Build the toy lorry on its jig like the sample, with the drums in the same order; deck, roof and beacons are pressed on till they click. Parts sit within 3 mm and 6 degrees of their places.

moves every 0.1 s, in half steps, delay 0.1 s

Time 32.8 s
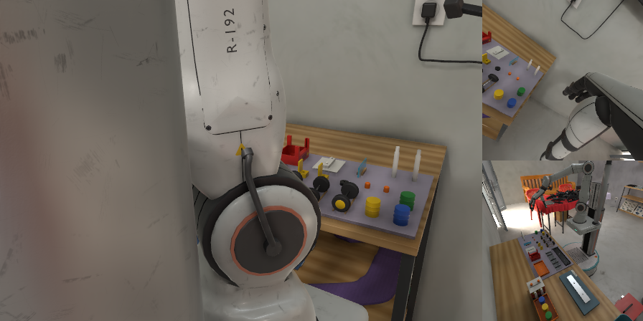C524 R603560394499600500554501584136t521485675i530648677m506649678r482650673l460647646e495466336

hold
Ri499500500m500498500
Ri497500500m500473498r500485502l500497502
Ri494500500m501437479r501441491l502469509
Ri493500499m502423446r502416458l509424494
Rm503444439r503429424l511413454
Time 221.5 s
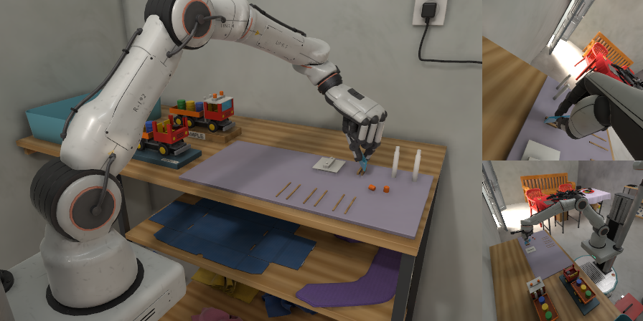C524 R577603484505600495580493440000t517557675i528572678m509564589r486560580l469559572e473512433

R439472518500504500500
R414482527498506499500
R402490532499508497500t517523491
R394498534501510498500
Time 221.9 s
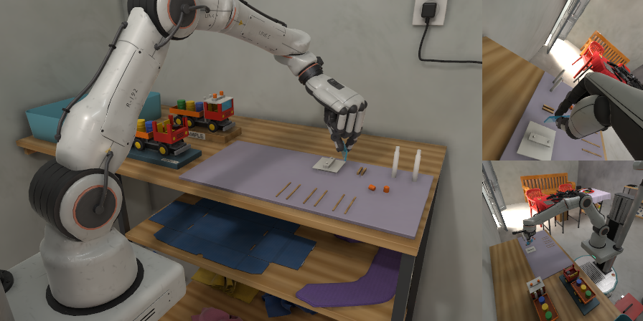C524 R563598489506600495578492438000t517557675i528573678m509564589r486561579l469559572e467508433

R395500533500512500500
R394500534500512500500
R394500534500512500500
R392500534499512502500
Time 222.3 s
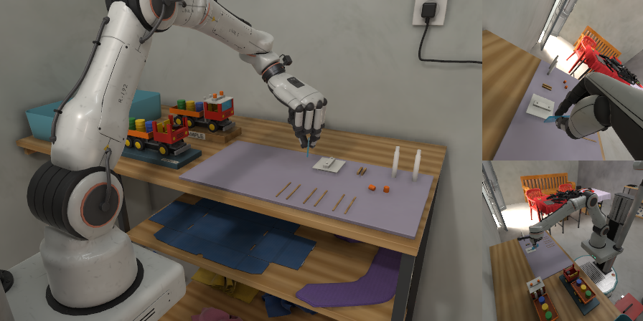C524 R540598496509599495572490431000t517557675i528573678m509564589r486561579l469559572e457505434

R396500534499512502500
R395500533500512500500
R395500533500512500500
R395500533499512502500
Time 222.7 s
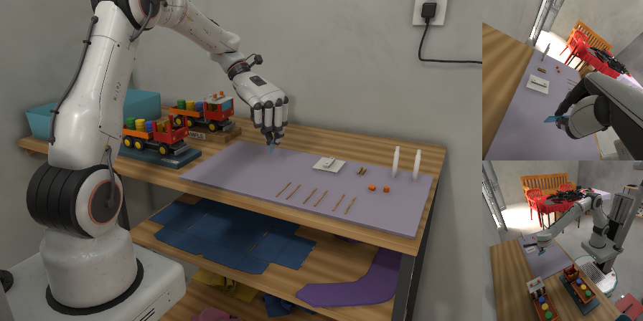C524 R518598504510599494566489425000t517557675i528573678m509564589r486561579l469559572e450504437

R394498534499512502500
R397492532500512500500
R394486530500512500500
R398476526500512500500
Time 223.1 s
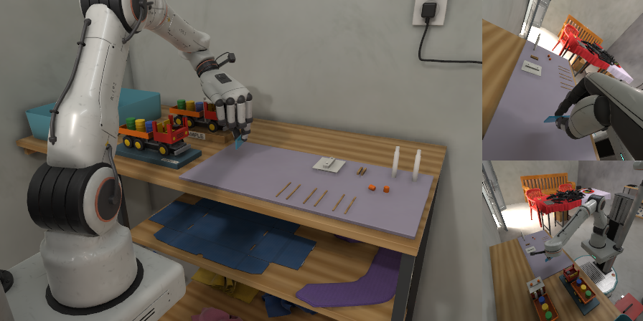C524 R495596511511599493558487420000t517557675i528573678m509564589r486561579l469559572e443506442

R401468525500512500500
R403456521500512500500
R408448517500512500500
R409442513499512502500
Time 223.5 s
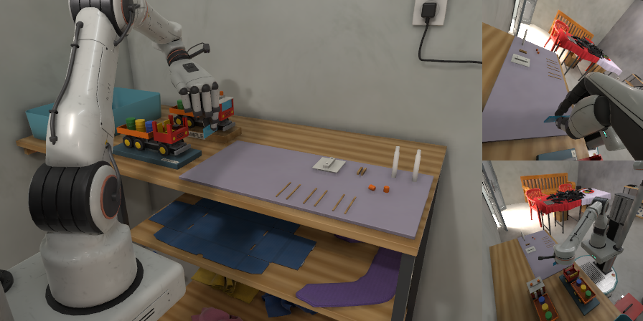C524 R473588516513599492551486415000t517557675i528573678m509564589r486561579l469559572e436508446

R415442512499510502500
R425454513
R442474508502504501500
R467498503
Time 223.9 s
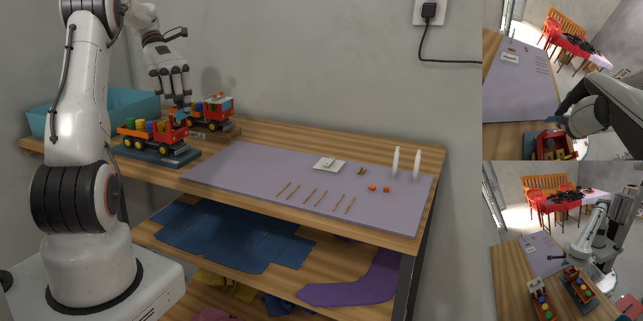C524 R456577519513599491546486412000t517557675i528573678m509564589r486561579l469559572e430509448

R484512501
hold
R501504498499500502500
hold
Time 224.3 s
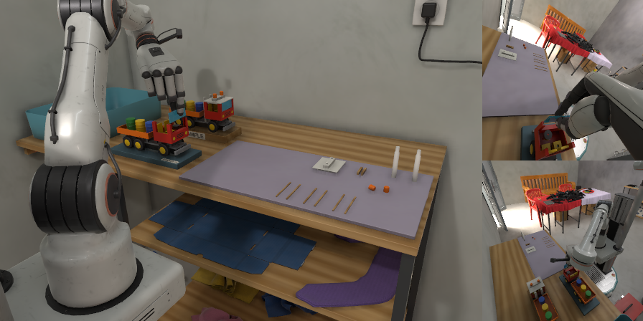C524 R452579520512599491545486412000t517557675i528573678m509564589r486561579l469559572e428510449

hold
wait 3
R502496496
hold
hold
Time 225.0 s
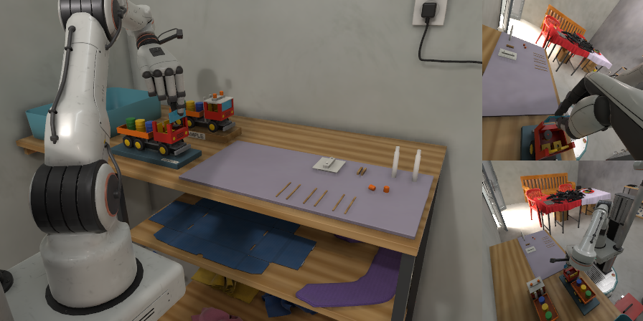C524 R453579520512599491545486412000t517557675i528573678m509564589r486561579l469559572e429510449

hold
R500502496499502502500
R498506495500502504500
R497506496499500506500
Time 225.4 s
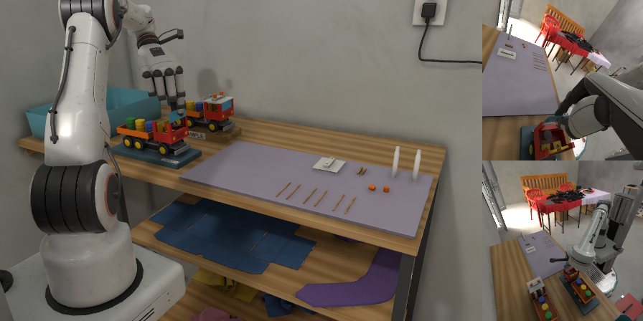C524 R452580519511599490544486411000t517557675i528573678m509564589r486561579l469559572e429510449

R499502497
R501502498
R501504498
R501498498
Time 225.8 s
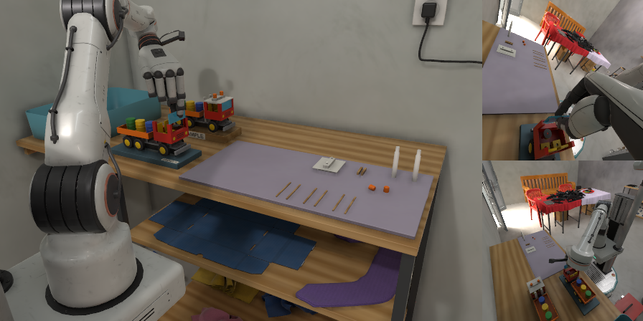C524 R452580519509599490545487412000t517557675i528573678m509564589r486561579l469559572e429511450

hold
hold
hold
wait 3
R501494494
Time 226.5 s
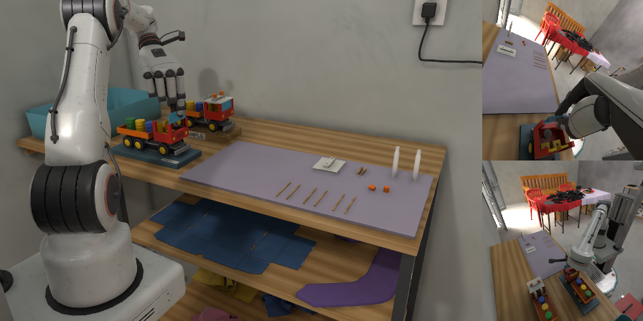C524 R452580519509599490545487412000t517557675i528573678m509564589r486561579l469559572e429511450

R501490494502498501500
R501490494
R500496496500500500500
hold
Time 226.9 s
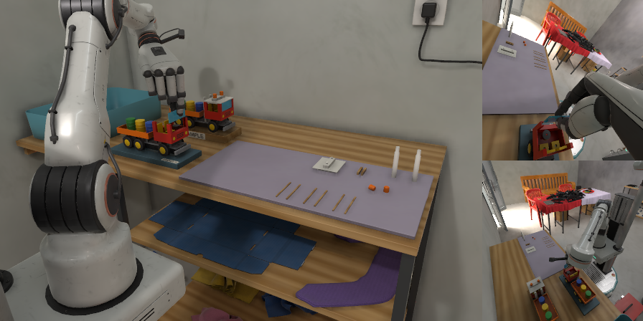C524 R452579519508599491546488412000t518557675i528573678m509564589r486561579l469559572e429510449

hold
hold
R500500500
R499502502501502498500
R500504500
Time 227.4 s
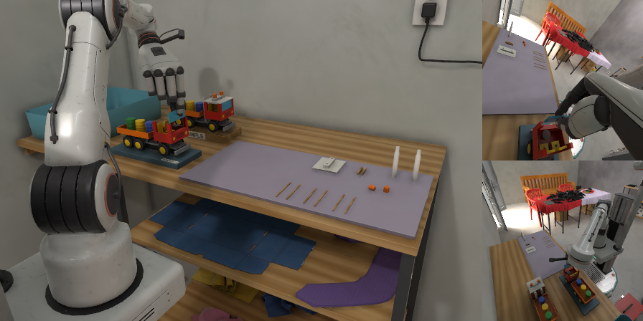C524 R452579519508599490546487412000t518557675i528573678m509564589r486561579l469559572e429510449

R501504498
R501504498
R499504497
R499506497
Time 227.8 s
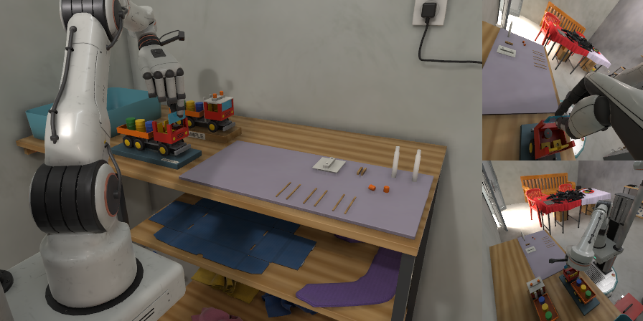C524 R452581520509599490545487411000t517557675i528573678m509564589r486561579l469559572e429511450

R501506498
R501508498
R501496498
hold
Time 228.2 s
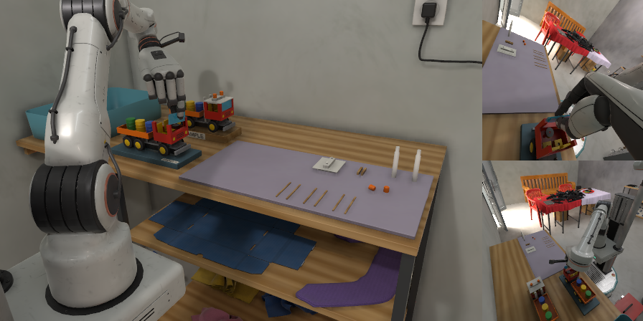C524 R452582520509599490545487411000t518558675i528573678m509564589r486561579l469559572e429511450

R499496497
hold
hold
hold
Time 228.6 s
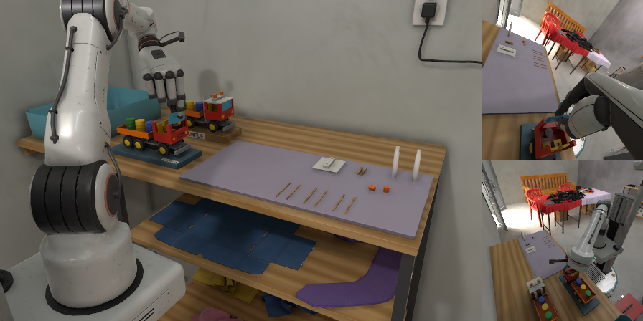C524 R452581519509599490545487412000t518558675i528573678m509564589r486561579l469559572e429511450

R501500498
R501504498
R499506497
R499508497503502499500
R500510496
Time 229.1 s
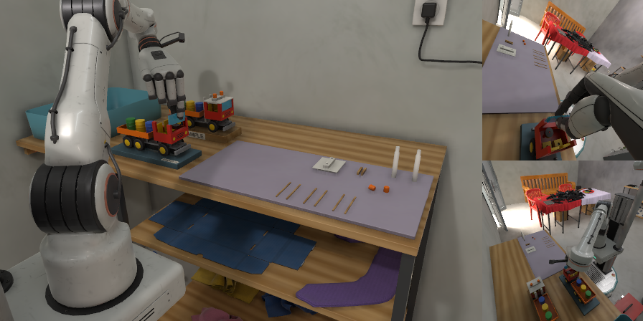C524 R452582519509599490545487411000t518558675i528573678m509564589r486561579l469559572e429511450

R500508496501502498500
R499508497501504498500
R499510497
R500510496
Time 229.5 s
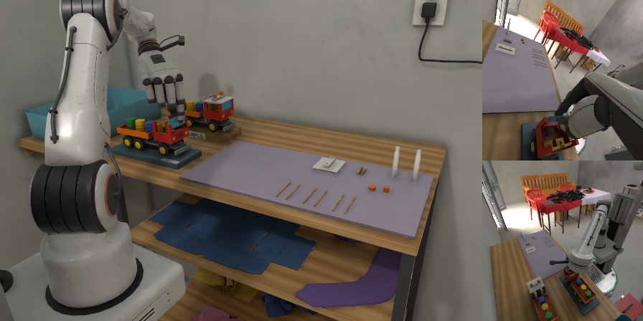C524 R452585519510599491543487410000t518558675i528573678m509564589r486561579l469559572e429511450

R500510496500502500500
R500508496
R500510496503502499500
R500508496503502499500
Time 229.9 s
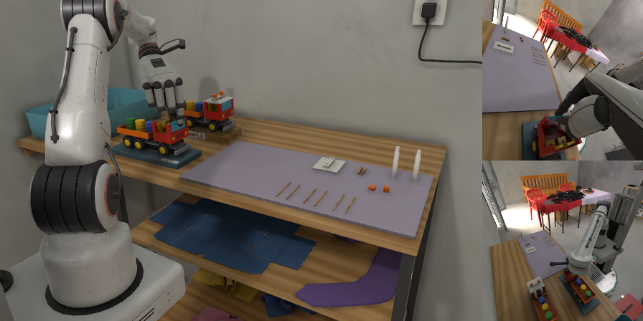C524 R452587519510599491541487410000t518558675i528573678m509564589r486561579l469559572e429511450

R499504497
R501498498
hold
hold
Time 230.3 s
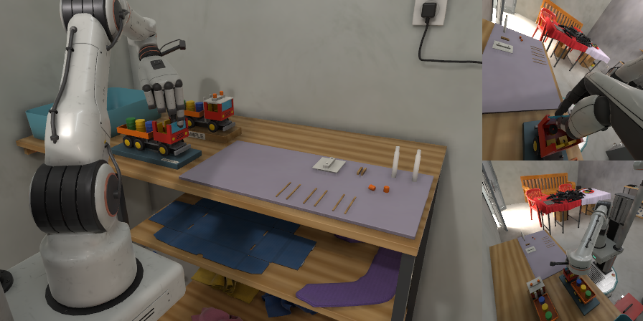C524 R452588519511599492540488409000t518558675i528573678m509564589r486561579l469559572e429511450

hold
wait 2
R499498497t510514496i499485494
R499496497t502502499i500498499
R499494497t500499500i500501500
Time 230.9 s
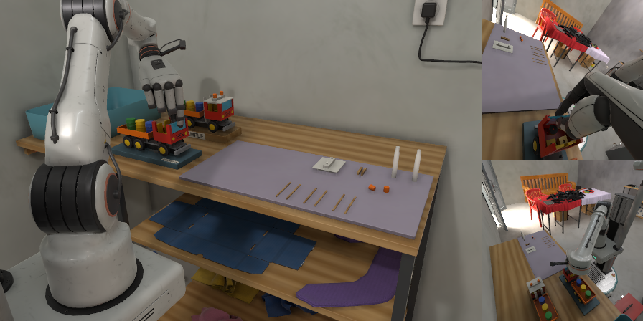C524 R452588519511599492541488409000t517557675i526573678m509564589r486561579l469559572e429511450

Rt502499500i501502500
R502494496t502498500
R502492496t502498500i501502500
R502484496500492500500t503495500i499506500m500499505r500498503l501498503
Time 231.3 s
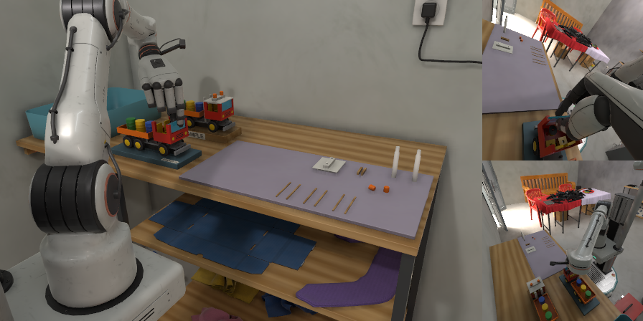C524 R452587519511599492540488409000t517554675i527576678m509564589r486561579l469559572e429511450

R505472496500484500500t503496501i497506500m500499507r500498506l501498505
R522462489500486500500t503492501i497509500m500498510r500498505l500498504
R546460481t502495501i497506500m500499509r500498509l501498508
R575470474500494500500m500499507l501499506
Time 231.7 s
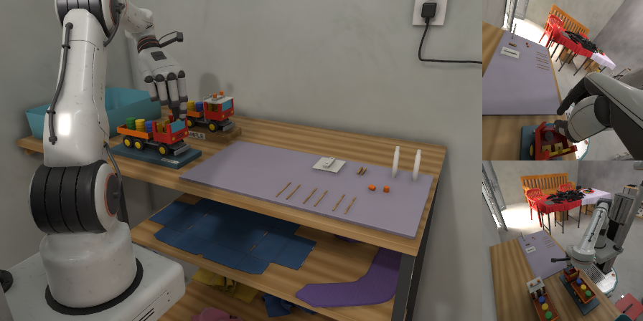C524 R455581518511599492548488413004t520548676i525584678m509562598r486559585l469557577e429508447

R595484471499492502500m500499505r500499506l501499505
R604496466499490502500i498501500m500500503r500500503l500500503
R605502465500490500500r500500502
R605502465500490500500
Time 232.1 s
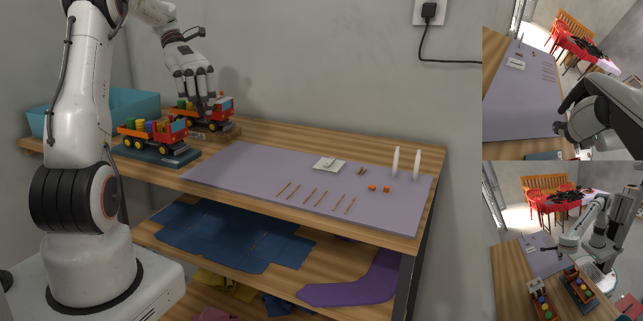C524 R475578512509599493554489417007t521546676i523586678m509562604r486557592l469555584e435504440

R605502465500490500500m500500501r500500501
R606504466502488501500
R607504464502488501500
R605502465501490498500
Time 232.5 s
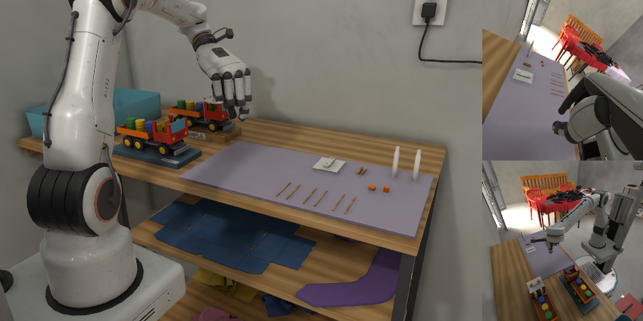C524 R498580505508600494561491421007t521546676i522587678m509562605r486557594l469556585e441500434

R606504466501490498500
R604504466500488500500
R604504466500488500500
R606504466501490498500
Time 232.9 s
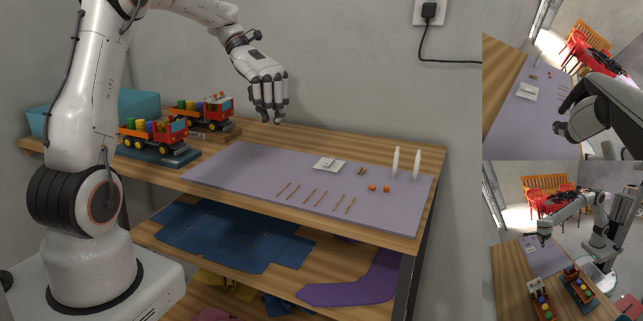C524 R521581498507600495567492427007t521546676i522587678m509562605r486557594l469556585e447500430

R604504466501490498500
R606502466502488501500
R606504466502488501500
R604504466501490498500
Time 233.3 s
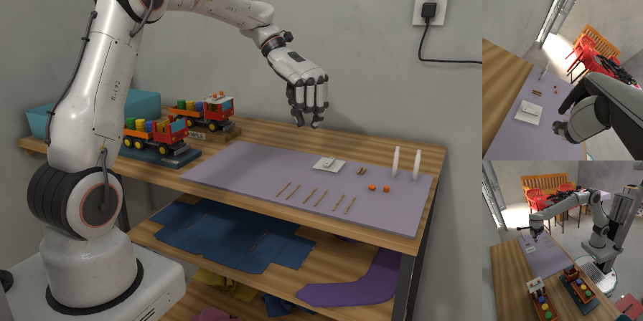C524 R544582491505600496573494432007t521546676i522587678m509562605r486557594l469556585e455501428

R606504466501490498500
R604504466501490498500
R604504466501488498500
R604504466501490498500
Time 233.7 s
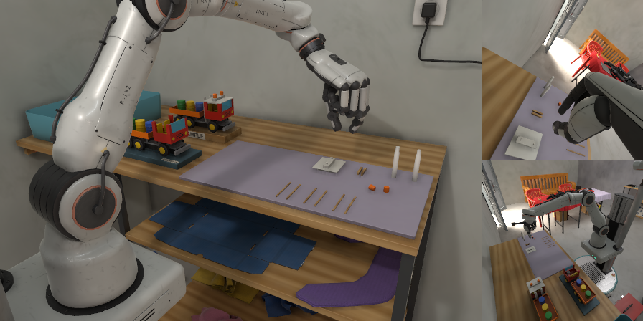C524 R567583484504600496579495438007t521546676i522587678m509562605r486557594l469556585e464504428

R605506467503492499500
R596510472501494498500
R586516473501496498500
R556522484
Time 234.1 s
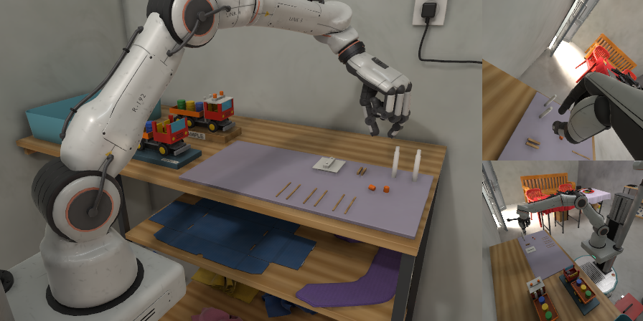C524 R589585477502600496582496443007t521546676i522587678m509562605r486557594l469556585e475511429

R527524492502498496500
R508514497
hold
hold
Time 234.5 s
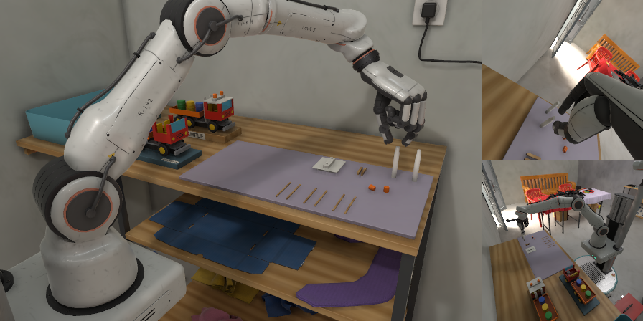C524 R595589475503600497583496444007t521546676i522587678m509562605r486557594l469556585e480515429

hold
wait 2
R497498501
hold
hold
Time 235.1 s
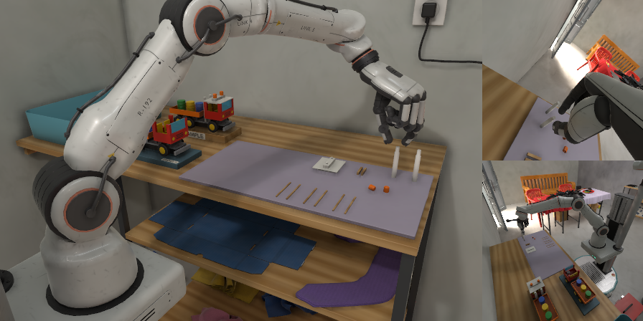C524 R595589476504600497583495444007t521546676i522587678m509562605r486557594l469556585e480515429

hold
R504510502
R507520504498500499500
R505526503
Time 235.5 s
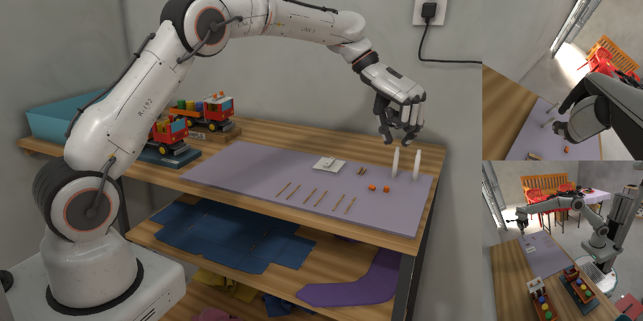C524 R595591476504600497583495444007t521546676i522587678m509562605r486557594l469556585e480515430

R502522501t500503500i500498500
R498514499t500505500i500496500
R498506499
R498500499t500504500i500496500
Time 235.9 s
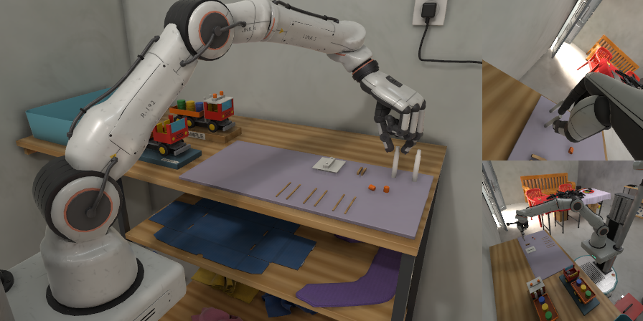C524 R596596477504600496583495444002t521549677i522584678m509562605r486557594l469556585e482517431

Rt500504500i500496500
Rt500504500i500496500
Rt500504500i501495500
Rt500502499i500498499
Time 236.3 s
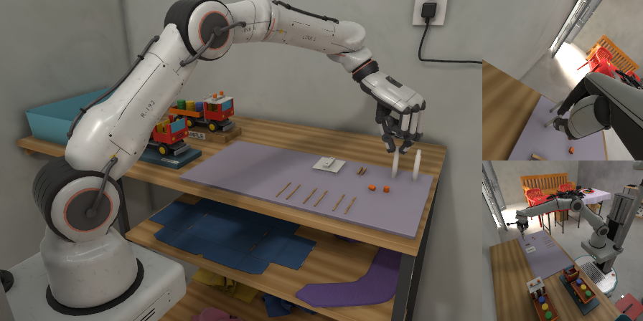C524 R596596477504600496583495444000t521553677i523581678m509562605r486557594l469556585e482517431

Rt501506498i501494498m500500497r500500498l501500498
R498496499t501511496i502490496m500499495r500500496l501501496
R498486499t501512496i502489496r500500496
R496474498t501512496i502488496m500500495r500500496l501501496
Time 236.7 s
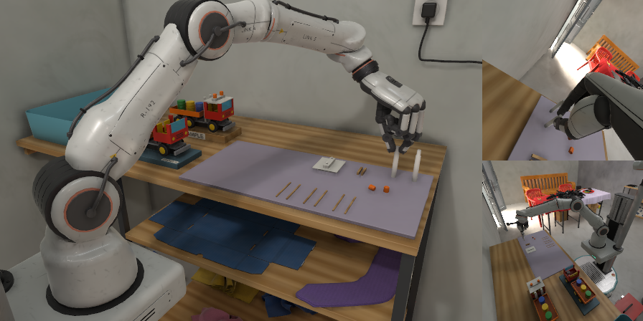C524 R596595477504600496583495444000t521554676i523579678m509561602r486557591l470556582e482517431

R487470500m500500495r500500496l501501497
R471474503r500500496l501501497
R444482507m500500496r500501496l500501497
R419490512t502511497m500500496r499501496l500501497
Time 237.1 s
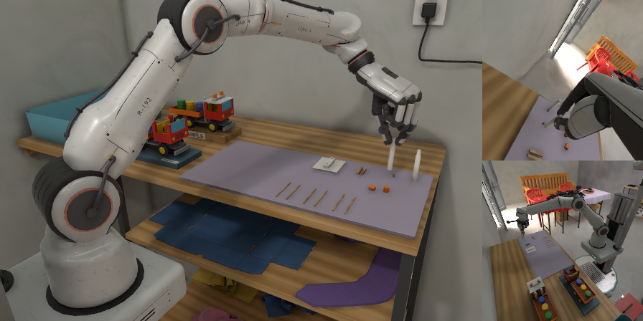C524 R592590477504600497583495444000t521555676i523579678m509561597r486557586l470557578e479514430

R401496516
R395498515m500500496r499501496l500501497
R395498515499502502500
R394498517m500501497r500502497l500501497
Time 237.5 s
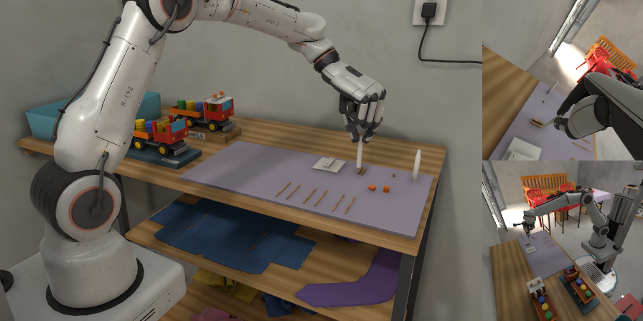C524 R571589480505600497583494444000t521554676i523579678m509562592r486558582l469559574e467505426

R394500517
R394498517m500502498r500502499
R397498516
R394500517
